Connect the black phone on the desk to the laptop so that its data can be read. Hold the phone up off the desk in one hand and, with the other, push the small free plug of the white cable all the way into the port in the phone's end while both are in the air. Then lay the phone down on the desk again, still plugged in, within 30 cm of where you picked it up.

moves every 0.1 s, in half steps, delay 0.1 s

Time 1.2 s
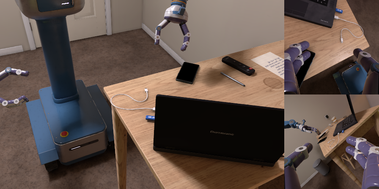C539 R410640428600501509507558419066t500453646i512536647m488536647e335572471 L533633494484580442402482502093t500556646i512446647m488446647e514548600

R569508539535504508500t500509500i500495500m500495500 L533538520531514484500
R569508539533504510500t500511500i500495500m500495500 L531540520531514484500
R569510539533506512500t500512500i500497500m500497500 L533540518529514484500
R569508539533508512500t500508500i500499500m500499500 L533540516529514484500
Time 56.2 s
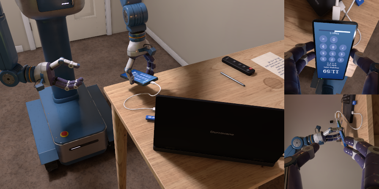C539 R446643454600496500504600501050t500466645i512533646m488533646e375567477 L505652466511598484423499437070t500546646i512460647m488459647e468544538

L517504519506536494500
L517504519506536494500
L517504519508536493500
L517504519508536493500
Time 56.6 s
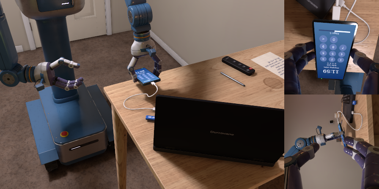C539 R446643454600496500504600501050t500466645i512533646m488533646e375567477 L509654469512598485409505460070t500546646i512460647m488459647e472544539

L517506517508536495500
L517508517510536495500
L517510515510536497500
L515512515510536497500
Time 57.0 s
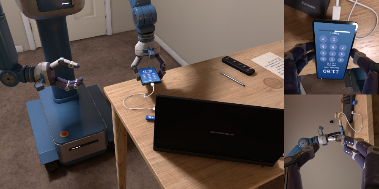C539 R446643454600496500504600501050t500466645i512533646m488533646e375567477 L513656472512598487402510485070t500546646i512460647m488459647e476545540

L513514513510536499500
L511514515512538499500
L511516515512536501500
L513516513512536501500
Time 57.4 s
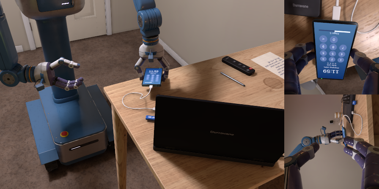C539 R446643454600496500504600501050t500466645i512533646m488533646e375567477 L516659474510599492401511512070t500546646i512460647m488459647e480548539

L513516513512536503500
L513516513512536503500
L511514513510534503500
L509512511508528503500
